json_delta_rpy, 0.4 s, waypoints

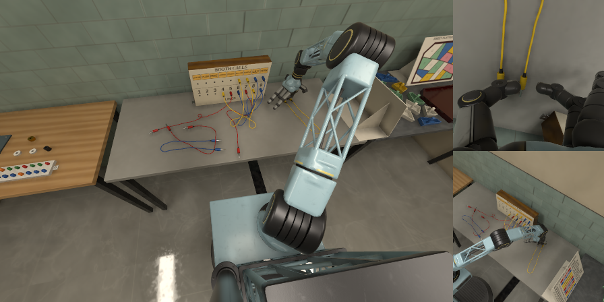R 819 -325 29, 4 6 -100, -42 91 4, 27, tips 0 -26 158, 30 125 157, 0 24 160, -30 122 159. Base. Camera 8 193 781, 52 -8 -85, -14 -99 0

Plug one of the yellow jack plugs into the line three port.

{"arm": {"position": {"x": -3.8, "y": 9.5, "z": -20.8}, "rotation": {"roll": 0.0, "pitch": -0.3, "yaw": 0.0}, "thumb": {"thumb_x": 0.0, "thumb_y": 0.3, "thumb_z": -0.1}, "index": {"index_x": 0.0, "index_y": -0.2, "index_z": -0.1}, "middle": {"middle_x": 0.0, "middle_y": -0.1, "middle_z": -0.3}, "ring": {"ring_x": 0.0, "ring_y": 3.1, "ring_z": -3.0}}}
